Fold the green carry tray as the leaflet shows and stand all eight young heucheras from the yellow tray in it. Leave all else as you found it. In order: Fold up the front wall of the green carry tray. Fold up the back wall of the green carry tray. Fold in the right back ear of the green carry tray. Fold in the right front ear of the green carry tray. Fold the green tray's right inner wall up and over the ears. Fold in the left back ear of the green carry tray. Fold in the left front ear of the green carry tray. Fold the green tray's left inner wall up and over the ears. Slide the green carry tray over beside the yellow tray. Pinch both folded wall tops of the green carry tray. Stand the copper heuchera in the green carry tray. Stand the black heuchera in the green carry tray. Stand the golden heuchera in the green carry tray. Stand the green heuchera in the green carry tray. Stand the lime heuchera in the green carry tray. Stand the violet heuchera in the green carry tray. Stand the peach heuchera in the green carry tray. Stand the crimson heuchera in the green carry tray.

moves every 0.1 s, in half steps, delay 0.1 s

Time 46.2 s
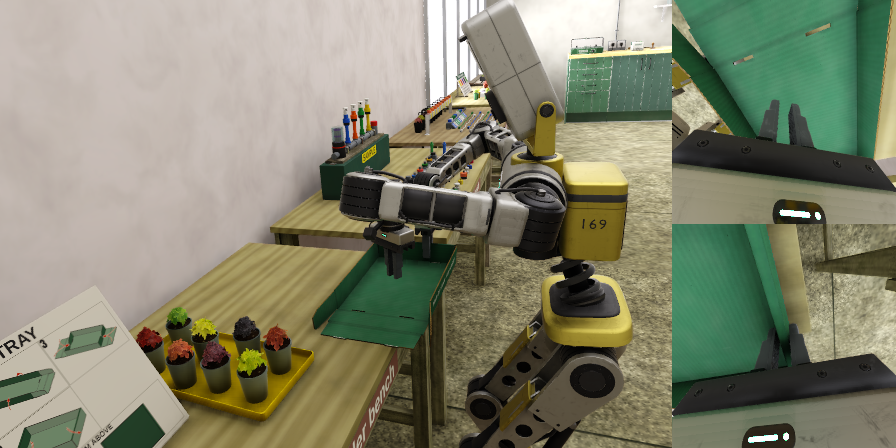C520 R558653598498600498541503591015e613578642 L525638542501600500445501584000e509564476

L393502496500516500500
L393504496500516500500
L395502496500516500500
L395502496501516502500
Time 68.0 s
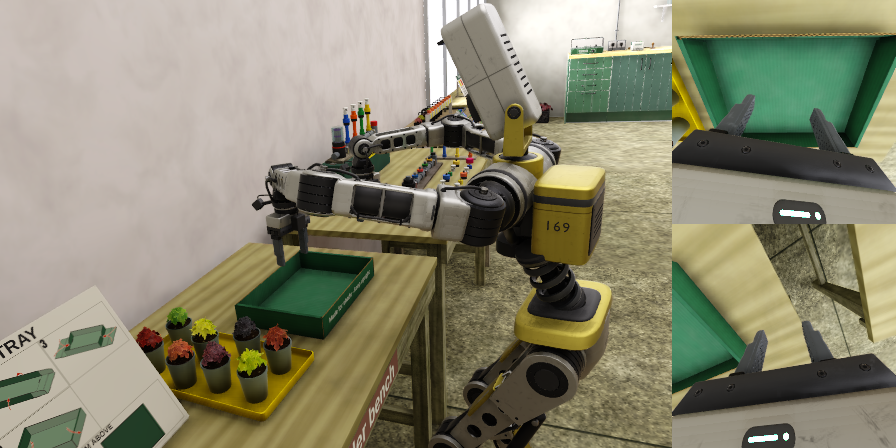C520 R518627624500600500565499576050e590569633 L465627561500600499565501576078e487565493

B513499444
R499500498 L499500498 B511499454
B508500467
L497500497 B505500481
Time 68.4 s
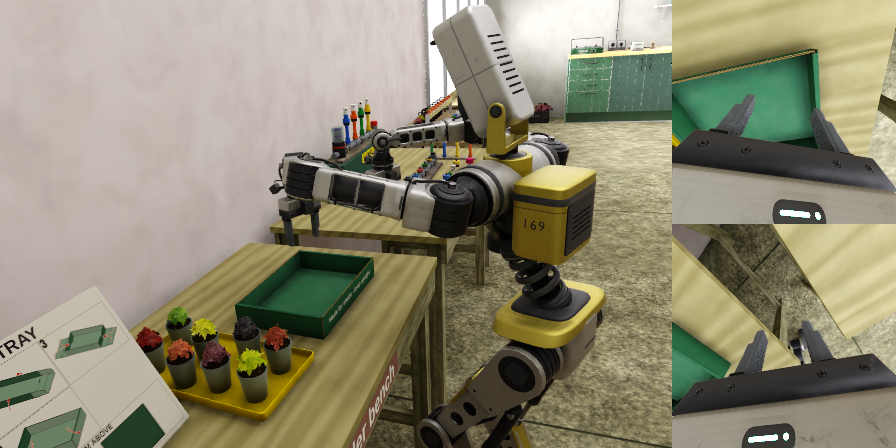C520 R534627641500600500577500564050e606569637 L471628589500600499577501564078e481565518

R497500497
hold
hold
hold
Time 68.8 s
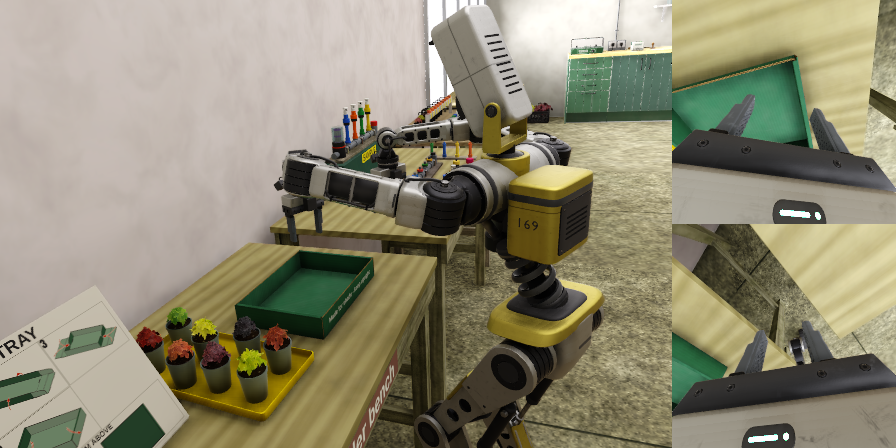C520 R537627644500600500579500561050e609570638 L472628594500600499579501561078e480565523

L500500500
hold
hold
R487498489500496500500 L496500462500488500500
R475494476500490500500 L491500424500474500500
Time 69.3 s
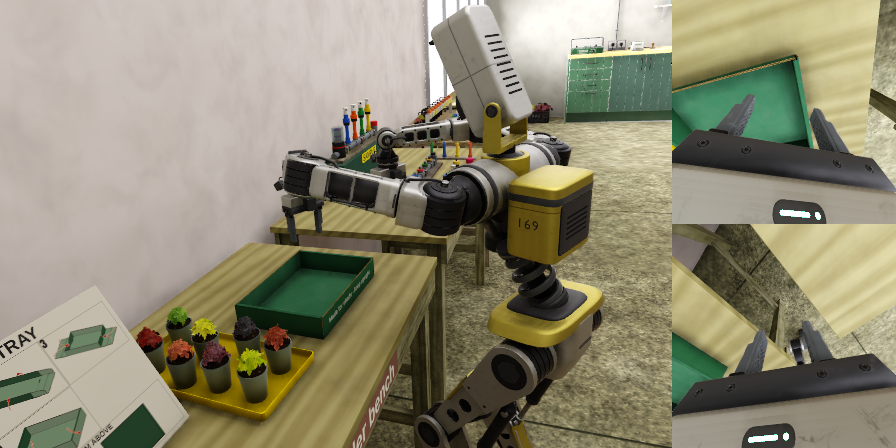C520 R537627644500600500579500561050e609570638 L472628593500600499578501562078e480565523

R468492465500488500500 L488498402500468500500
R466492466500488500500 L488498395500466500500
R464494468500486500500 L489498393500464500500e489496393
R464492466500486500500 L489498391499464498500e497500393
